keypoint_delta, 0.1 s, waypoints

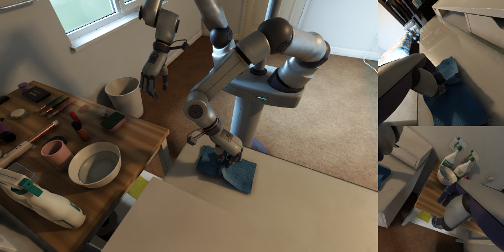R -142 444 620, 0 100 0, -58 0 -82, 44, tips 17 21 137, 25 82 138, 6 81 138, -15 82 133. L 108 587 365, 1 100 -2, -91 2 41, 0, tips 16 -39 137, 23 -56 138, 5 -56 138, -12 -53 134. Camera 1358, -3 73 69, 100 5 0

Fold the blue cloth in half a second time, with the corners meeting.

R500500500503501503498500496t500499500i500500500m500501500r499500500 L500462501501499500501499500t504469486i498519491m500510495r500500500
